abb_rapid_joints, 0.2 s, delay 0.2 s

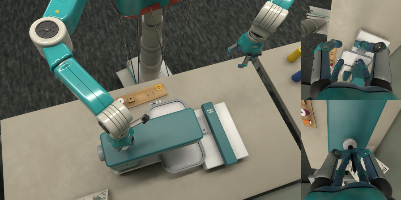R joints 76 60 -72 63 -90 84 -119, 582 -423 339, 8 -4 -100, 73 -68 8, 0, tips 0 -6 122, 9 0 122, 0 6 123, -4 0 123. L joints 90 39 -78 85 -83 87 119, 495 115 368, -1 0 -100, 57 82 0, 57, tips 0 35 123, 35 0 123, 0 -35 123, -35 0 123. Torso joints 587. Base. Camera 740 -418 1066, -32 19 -93, 46 89 2
T_ROB_R: MoveAbsJ [75.7,60.0,-72.0,63.1,-90.4,83.5,-118.7], vmax, fine, tool0;
T_ROB_R: g_MoveTo 0.0;
T_ROB_R: Set_thumb [0.0,-6.4,122.0];
T_ROB_R: Set_index [8.8,0.0,122.5];
T_ROB_R: Set_middle [0.0,5.7,122.7];
T_ROB_R: Set_ring [-4.2,0.0,122.6];
T_ROB_L: MoveAbsJ [90.1,38.9,-78.1,84.8,-83.1,86.6,118.8], vmax, fine, tool0;
T_ROB_L: g_MoveTo 56.8;
T_ROB_L: Set_thumb [0.0,35.4,123.1];
T_ROB_L: Set_index [35.2,0.0,123.5];
T_ROB_L: Set_middle [0.0,-34.8,123.0];
T_ROB_L: Set_ring [-34.7,0.0,123.0];
Set_torso [587.4];
Set_base [0.0,0.0,0.0];

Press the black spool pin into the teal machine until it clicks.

T_ROB_R: MoveAbsJ [75.3,59.6,-72.2,62.6,-90.5,83.0,-118.9], vmax, fine, tool0;
T_ROB_R: g_MoveTo 0.2;
T_ROB_R: Set_thumb [1.0,18.6,103.0];
T_ROB_R: Set_index [-28.2,0.0,85.3];
T_ROB_R: Set_middle [0.0,-31.4,84.7];
T_ROB_R: Set_ring [33.1,0.0,84.5];
T_ROB_L: MoveAbsJ [90.1,38.8,-78.1,84.6,-83.1,86.6,118.7], vmax, fine, tool0;
T_ROB_L: g_MoveTo 57.1;
T_ROB_L: Set_thumb [0.0,34.8,123.1];
T_ROB_L: Set_index [35.3,0.0,122.8];
T_ROB_L: Set_middle [0.0,-34.9,122.8];
T_ROB_L: Set_ring [-35.1,0.0,123.1];
